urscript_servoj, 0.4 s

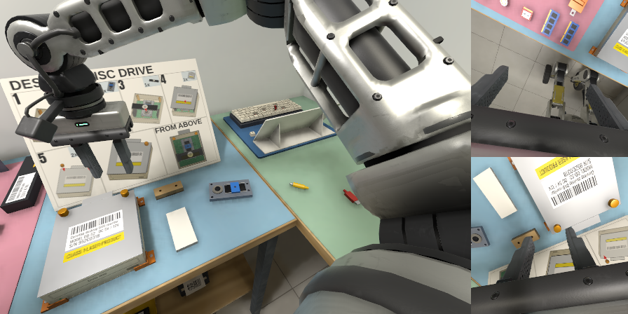R joints 125 13 -125 83 -51 73 79, 477 -60 141, 0 1 -100, 44 90 0, 45. L joints -21 134 42 107 132 -89 41, 371 253 256, 0 0 -100, 0 -100 0, 110. Torso joints 308. Head -40 38. Camera 106 -55 394, 60 -51 -62, -64 -77 0
servoj([2.1804, 0.2356, -2.1737, 1.4484, -0.8950, 1.2799, 1.3851]) # right
rq_move(151) # right
servoj([-0.3717, 2.3324, 0.7264, 1.8646, 2.2999, -1.5534, 0.7072]) # left
rq_move(0) # left
set_torso([0.308])
set_head([-0.6964, 0.6638])

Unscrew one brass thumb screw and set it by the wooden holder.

servoj([2.1528, 0.1964, -2.2328, 1.3797, -0.8694, 1.2406, 2.2148]) # right
rq_move(181) # right
servoj([-0.3701, 2.3334, 0.7277, 1.8617, 2.3018, -1.5563, 0.7058]) # left
set_torso([0.307])
set_head([-0.6944, 0.6642])
